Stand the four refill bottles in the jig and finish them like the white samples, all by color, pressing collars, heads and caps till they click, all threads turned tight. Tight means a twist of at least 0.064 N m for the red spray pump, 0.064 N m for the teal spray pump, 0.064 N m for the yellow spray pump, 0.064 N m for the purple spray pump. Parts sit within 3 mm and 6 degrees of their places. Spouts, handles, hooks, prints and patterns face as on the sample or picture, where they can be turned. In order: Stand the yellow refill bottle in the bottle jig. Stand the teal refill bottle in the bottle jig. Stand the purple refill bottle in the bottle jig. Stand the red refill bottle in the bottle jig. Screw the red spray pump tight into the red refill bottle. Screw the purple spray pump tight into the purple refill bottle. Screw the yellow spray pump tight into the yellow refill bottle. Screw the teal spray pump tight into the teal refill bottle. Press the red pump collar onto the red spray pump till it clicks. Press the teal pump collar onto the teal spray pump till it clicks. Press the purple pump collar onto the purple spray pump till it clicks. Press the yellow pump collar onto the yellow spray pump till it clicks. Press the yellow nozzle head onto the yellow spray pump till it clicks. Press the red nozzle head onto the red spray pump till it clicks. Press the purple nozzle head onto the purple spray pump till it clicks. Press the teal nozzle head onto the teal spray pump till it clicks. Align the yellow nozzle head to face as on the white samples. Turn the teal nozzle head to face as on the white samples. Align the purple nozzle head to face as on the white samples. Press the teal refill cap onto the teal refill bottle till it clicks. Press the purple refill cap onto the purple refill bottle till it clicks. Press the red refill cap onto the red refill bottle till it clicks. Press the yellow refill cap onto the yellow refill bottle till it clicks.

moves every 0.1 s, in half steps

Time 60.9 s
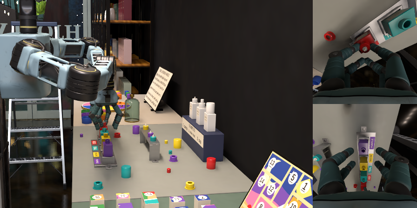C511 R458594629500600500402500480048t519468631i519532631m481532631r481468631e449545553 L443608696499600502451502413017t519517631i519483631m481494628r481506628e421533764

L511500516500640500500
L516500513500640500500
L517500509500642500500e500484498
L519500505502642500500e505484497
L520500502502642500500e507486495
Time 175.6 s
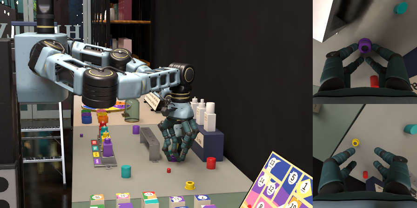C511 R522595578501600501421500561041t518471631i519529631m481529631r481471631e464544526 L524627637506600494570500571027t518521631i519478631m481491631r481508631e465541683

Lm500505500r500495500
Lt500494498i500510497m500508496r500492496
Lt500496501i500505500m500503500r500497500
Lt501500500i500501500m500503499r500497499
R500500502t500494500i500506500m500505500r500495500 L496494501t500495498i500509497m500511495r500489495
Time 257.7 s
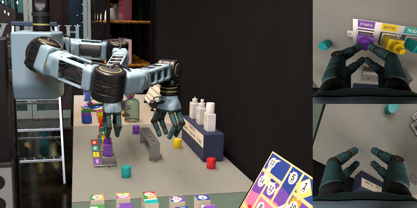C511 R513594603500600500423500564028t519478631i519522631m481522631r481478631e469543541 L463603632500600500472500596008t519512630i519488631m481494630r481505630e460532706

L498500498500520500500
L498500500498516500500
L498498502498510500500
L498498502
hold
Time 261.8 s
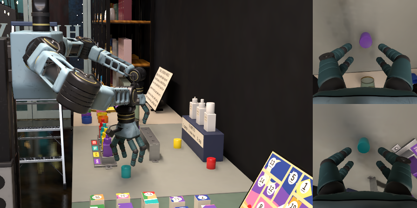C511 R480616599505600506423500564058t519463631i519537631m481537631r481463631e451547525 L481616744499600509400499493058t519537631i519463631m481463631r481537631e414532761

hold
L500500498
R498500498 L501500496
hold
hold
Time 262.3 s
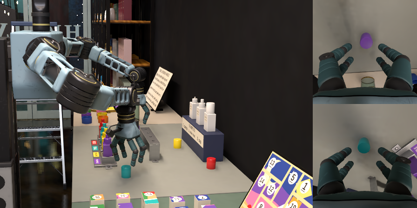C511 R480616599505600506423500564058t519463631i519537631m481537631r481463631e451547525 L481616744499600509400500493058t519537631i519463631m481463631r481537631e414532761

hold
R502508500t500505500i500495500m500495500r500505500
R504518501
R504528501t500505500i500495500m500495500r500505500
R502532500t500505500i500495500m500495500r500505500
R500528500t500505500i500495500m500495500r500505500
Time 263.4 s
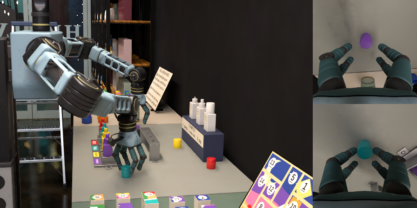C511 R481623599505600506423500564032t519476631i519525631m481525631r481475631e451550526 L481616744499600509400500493058t519537631i519463631m481463631r481537631e414532761

Rt500506500i500495500m500495500r500505500
Rt499500500i500500499m500495500r500505500
Rm500495500r500505500
Rt500499499i500499499m500495500r500505500
Ri500499500m500495500r500505500
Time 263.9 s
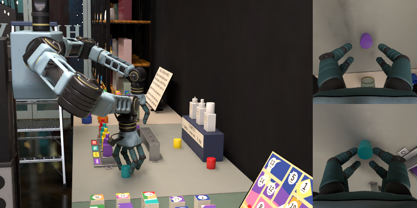C511 R481623599505600506423500564032t518477631i519525631m481518631r481482631e451550526 L481616744499600509400500493058t519537631i519463631m481463631r481537631e414532761

Ri500501500m500495500r500505500
Rm500495500r500505500
Rm500495500r500505500
Rm500495500r500505500
Rm500495500r500505500
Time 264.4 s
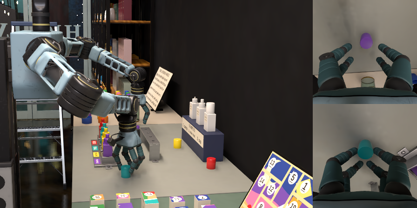C511 R481623599505600506423500564033t519477631i519526631m481510631r481489631e451550526 L481616744499600509400500493058t519537631i519463631m481463631r481537631e414532761

Rm500495500r500505500
Rm500495500r500505500
Rt500504499i500494499m500495498r500505498
Rt500510497i500485496m500488493r500513493
Rt500499500i500499500m500498499r500502499
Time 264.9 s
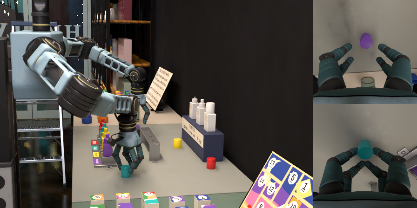C511 R481623599505600506423500564029t519479630i519524631m481506631r481494631e451550526 L481616744499600509400500493058t519537631i519463631m481463631r481537631e414532761

R500496502t500504499i500492498m500491496r500510496
R501482514t500510497i500484495m500483492r500517491
R506466534t500515495i500478492m500477487r500523487
R511456563502498500500e545508541
R514454588502498502500
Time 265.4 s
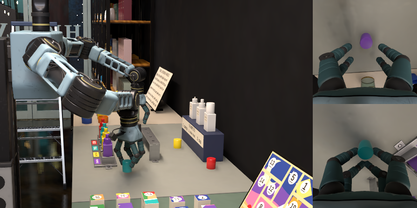C511 R482619604505600506423500564027t519480630i519523630m481505630r481495631e455551530 L481616744499600509400500493058t519537631i519463631m481463631r481537631e414532761

R514454602502498502500
R512456610
R506456611502498500500
R498458609502498500500
R490456610
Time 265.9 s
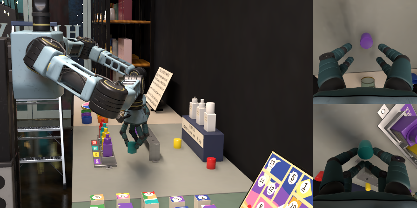C511 R485609628504600507422498563027t519480630i519523630m481505630r481495631e469555549 L481616744499600509400500493058t519537631i519463631m481463631r481537631e414532761

R480456608502498500500
R470456606
R461456603
R450458597
R440458593502498500500
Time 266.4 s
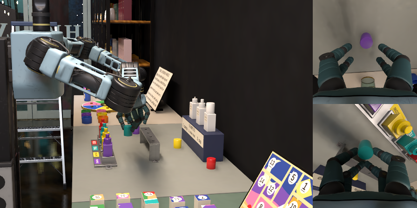C511 R479600652503600507422498562027t519480630i519523630m481505630r481495631e476556572 L481616744499600509400500493058t519537631i519463631m481463631r481537631e414532761

R431460587
R426460584
R423462579500498498500
R421466575
R430476562
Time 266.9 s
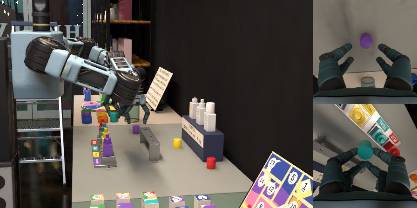C511 R463591671504600507421499561027t519480630i519523630m481505630r481495631e476553594 L481616744499600509400500493058t519537631i519463631m481463631r481537631e414532761

R444486549502498500500
R465492526
hold
hold
R498500498
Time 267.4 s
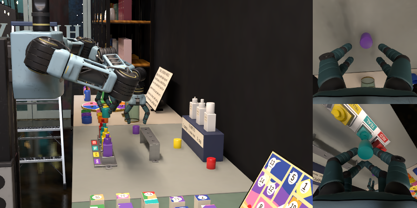C511 R455589678504600508421498561027t519480630i519523630m481505630r481495631e474553602 L481616744499600509400500493058t519537631i519463631m481463631r481537631e414532761

hold
R496502497t500515495i500475490m500476485r500525485
R492510488t500516494i500473489m500474484r500527483
R487524481t500517494i500472488m500473483
R489538482502500502500
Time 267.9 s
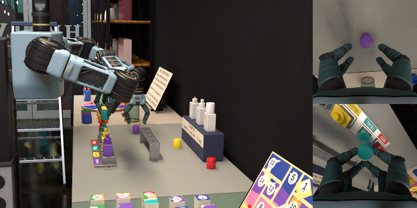C511 R454592677504600508420498561026t519480630i519523630m481505630r481495631e474554601 L481616744499600509400500493058t519537631i519463631m481463631r481537631e414532761

R494546489
R497548493
R498544498
R498534498
R498524498
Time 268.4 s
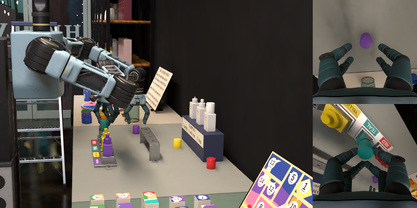C511 R454601676502600508421497561026t519480630i519523630m481505630r481495631e473558598 L481616744499600509400500493058t519537631i519463631m481463631r481537631e414532761

hold
hold
R498500498
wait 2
R498500498t500526488i500460477m500463470r500538469
R498502498t500532482i500452466m500456457r500544457
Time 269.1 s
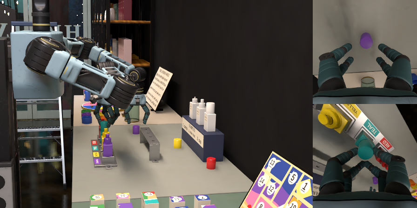C511 R454603676502600508421497561026t519481630i519523630m481504630r481495631e473559598 L481616744499600509400500493058t519537631i519463631m481463631r481537631e414532761

R498506498t500533481i500451465m500456456r500544455
R498508498i500451464r500544455
R500512500
R500516500 L498498498
R500518500
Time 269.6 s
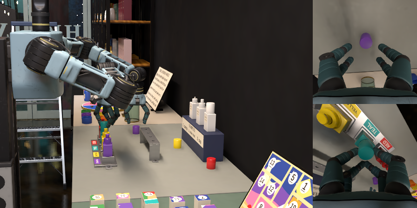C511 R454604676502600508420497560025t519482629i519523630m481504630r481495631e473559598 L481616744499600509400500493058t519537631i519463631m481463631r481537631e414532761

R500522500
R500524500
R502524502
R500500500500500500500
hold
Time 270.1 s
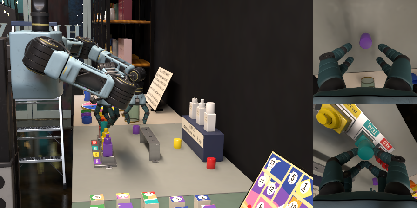C511 R454604676501600507420497560025t519481629i519522630m481504630r481495631e472559599 L481616744499600509400500493058t519537631i519463631m481463631r481537631e414532761

hold
R498502498
hold
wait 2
R498500498500500500500
hold
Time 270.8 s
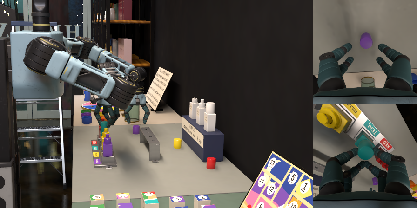C511 R454604676501600507420497560025t519481629i519522630m481504630r481495631e472559598 L481616744499600509400500493058t519537631i519463631m481463631r481537631e414532761

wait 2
R498498498
hold
Rm500457456r500543455
Ri500451465
Rm500458456r500542455
R498500498t500519492i500469485m500473479r500527479 L496504497t500495500i500505500m500505500r500495500
R498502498500504498500t500502500i500497499m500500499r500500499 L496512499
R499504496t500498500i500502500m500506500r500494500 L494522499t500495500i500505500m500505500r500495500
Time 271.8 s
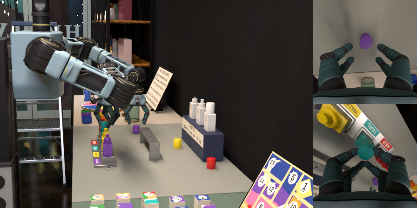C511 R454604676502600507420497561027t519481629i519524630m481505630r481494630e472559598 L481617744499600509400500493052t519534631i519466631m481466631r481535631e414532761

R498504498500502498500t500496500i500503500m500508500r500492500 L494528501t500495500i500505500m500505500r500495500
R498502498t500490500i500508500m500517500r500483500 L494528499t500495500i500505500m500505500r500495500
R498496498t500480501i500518500m500529501r500472501 L496524499t500495500i500505500m500505500r500495500
R498488498500498500500t499486502i500514501 L498516498t500495500i500505500m500505500r500495500
R496478497498498500500t499495501i500505500m500516500r500485500 L498510498t500496500i500505500m500505500r500495500
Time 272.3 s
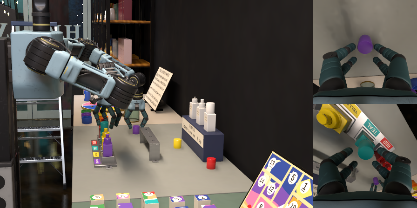C511 R454603676502600507421497561059t519463630i519538631m481530631r481469631e473559598 L480623744499600509400499493038t519527631i519473631m481472631r481528631e415534760

R496472497t499503501i500497500m500506500 Lt500496500i500506500m500505500r500495500
R498468498496500501500t500503500r500498500 L496502497t500496500i500506500m500505500r500495500
R498472500494500501500 Lt500496500i500506500m500505500r500495500
R500482500494500501500m500499500r500501500 Lt500501500i500501500m500505500r500495500
R498494500494500501500m500499500 Lm500505500r500495500
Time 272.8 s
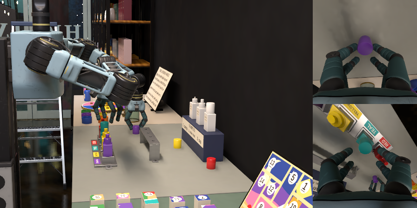C511 R454598676502600504420499561054t519466631i519535631m481536631r481464631e473556601 L480623744499600509400500493030t519523631i519477632m481480631r481521631e415534760

R500500498494500501500 Lm500505500r500495500
R498500498494500501500m500499500r500501500 Lm500505500r500495500
Lm500505500r500495500
Lm500505500r500495500
Lm500505500r500495500
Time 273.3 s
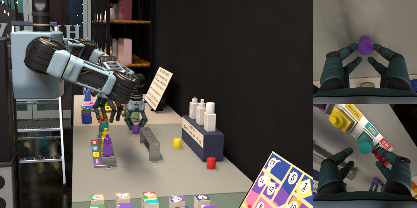C511 R454598676501600500421501561054t519466631i519535631m481535631r481465631e473555603 L480624744499600509400500493031t519525631i519477632m481487631r481514631e415534760

Lm500505500r500495500
Lm500505500r500495500
Lm500505500r500495500
Lm500505500r500495500
Lt500497499i500506498m500504498r500496498
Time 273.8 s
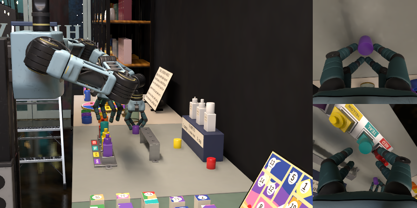C511 R454598676501600500421501561054t519466631i519535631m481535631r481465631e473555603 L480624744499600509400500493031t519525631i519477632m481493632r481507631e415534760

Lt500491498i500515495m500512494r500489494
Lt500486496i500523492m500519489r500481489
Lt500485495i500523491m500520488r500480488
Lt500485495i500523491m500520488
hold
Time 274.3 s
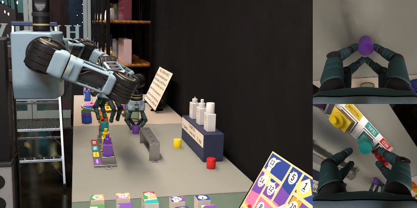C511 R454598676501600500421501561054t519466631i519535631m481535631r481465631e473555603 L480624744499600509400500493027t519523630i519480631m481495630r481506630e415534760

R499500496
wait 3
R507480485 L497474485
R520464471e521472473 L492450468500500498500
R540458446e532462447 L485436436
R558466425500500502500e537454421 L478436407
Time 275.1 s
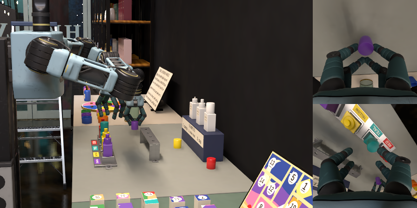C511 R459593670501600501420501561054t519466631i519535631m481535631r481465631e476552598 L479616738500600509400501493027t519523630i519480631m481495630r481506630e414533761

R569480411e534454404 L474444385
R574490406 L474452377500500500500
R574496404 L472458375500500498500
R574498406 L472462375
R572500405 L470462375e562486473
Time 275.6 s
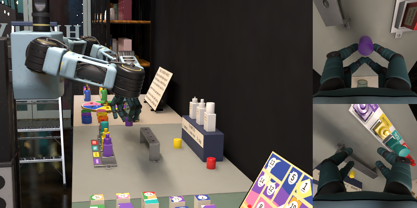C511 R476591650500600501420500561054t519466631i519535631m481535631r481465631e480545576 L473606711502600510400502493027t519523630i519480631m481495630r481506630e419531759

R572502405 L472462373
R574502406 L472462373
R574502406 L472464373
R574502406 L472464373
R572502405 L472462375
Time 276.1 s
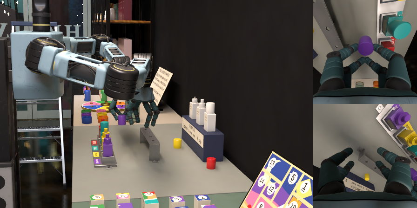C511 R491591631500600501420500561054t519466631i519535631m481535631r481465631e476543556 L468598686502600510400502493027t519523630i519480631m481495630r481506630e436528749

R572502405 L472462375
R572502407 L472462375
R572502407 L472464375
R569504411 L470466375e562484393
R558508425 L472470377
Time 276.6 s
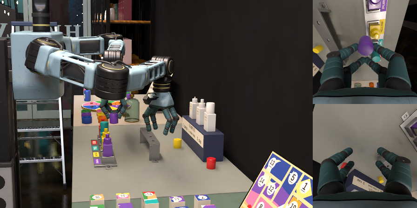C511 R509592609500600501420499561054t519466631i519535631m481535631r481465631e470541543 L462590655501599510400502493027t519523630i519480631m481495630r481506630e453526728

R545512443 L471476379
R524508468 L476494398
R508504487 L481510425
L489514459
hold
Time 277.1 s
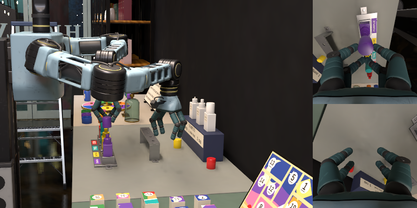C511 R513594603500600500420500561054t519466631i519535631m481535631r481465631e469542540 L458589637501599510400502493027t519523630i519480631m481495630r481506630e460525708

hold
L498500502
L498500502498500500500
hold
hold
hold
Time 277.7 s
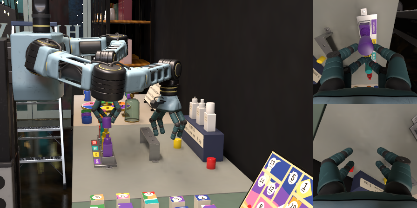C511 R513594603500600500420500561054t519466631i519535631m481535631r481465631e469542540 L458590637501600509400502493027t519523630i519480631m481495630r481506630e460526708

hold
R497498504
R497498506 L497500506
R497498506
hold
R497498504
hold
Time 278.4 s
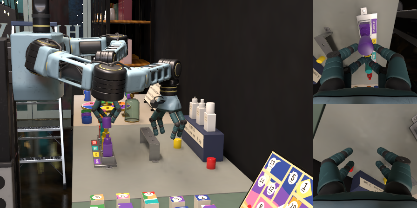C511 R513594604500600500420500561054t519466631i519535631m481535631r481465631e469542541 L458590638501600509400502493027t519523630i519480631m481495630r481506630e460526708

hold
L499510492t500483494i500526489m500522486r500478487
L503524486t500482493i500528487m500524484r500476485
L503538486t500481493m500525484r500475484
L501546494500500500500
L498548500
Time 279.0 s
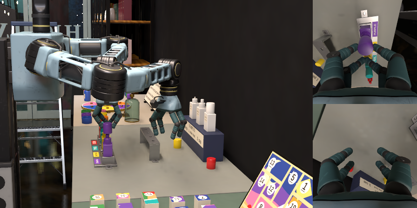C511 R513594603500600500420500561054t519466631i519535631m481535631r481465631e469542541 L459595635501600509400502493026t519522630i519480631m481495630r481505630e460529706

L496544501i500529486
L498534502500500500500
L498524502
hold
hold
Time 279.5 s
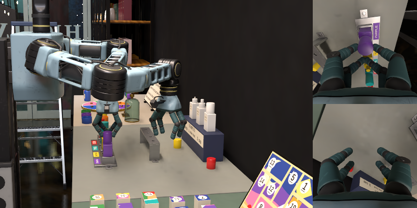C511 R513594604500600500420500561054t519466631i519535631m481535631r481465631e469542541 L459603635500600509400501493026t519522630i519480631m481495630r481505630e460532705

hold
hold
L498500502t500473488i500541475m500535471r500465472
L498502502t500466481i500548463m500542459r500458459
L498506502t500465481i500549462m500542458r500458458
L497508504
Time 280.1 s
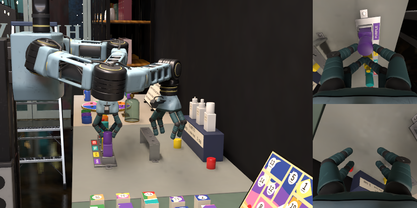C511 R513594604500600500420500561054t519466631i519535631m481535631r481465631e469542541 L459603635501600509400501493025t519521629i519480631m481496630r481505630e460532705

L497512504i500549461
L497514506
L497518506
L497522506
L497522506
